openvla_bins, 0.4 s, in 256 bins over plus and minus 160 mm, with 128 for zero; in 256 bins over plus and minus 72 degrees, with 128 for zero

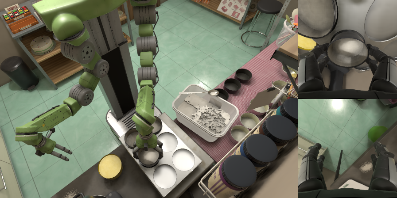R -495 289 993, 9 57 82, 97 15 -21, 126, tips 18 -74 147, 18 74 147, -18 74 147, -18 -74 147. L -2 263 893, 7 73 67, 100 -2 -8, 88, tips 19 53 147, 18 -51 147, -18 -53 147, -18 55 146. Base. Camera 1032, -8 -57 -82

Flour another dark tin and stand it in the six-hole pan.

128 128 128 128 128 128 255 128 128 128 128 128 128 128 128 128 128 128 128 128 134 136 128 128 128 148 128 128 128 128 128 128 128 128 128 128 128 128 128 128 128
